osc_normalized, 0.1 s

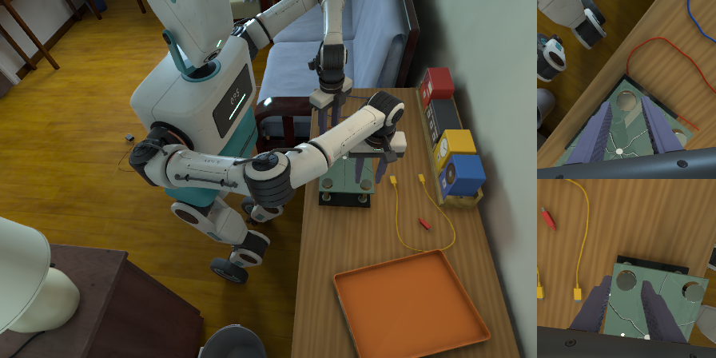R 519 6 133, 0 0 -100, -96 -28 0, 44. L 362 164 134, 0 0 -100, 47 88 0, 44. Base. Camera 524 -527 861, -31 50 -81, 92 37 -12

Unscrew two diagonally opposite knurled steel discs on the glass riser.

[0.001, 0.003, -0.043, 0.000, 0.000, 0.000, 0.32, 0.000, 0.000, -0.042, 0.000, 0.000, 0.000, 0.32, 0.000, 0.000, 0.000]
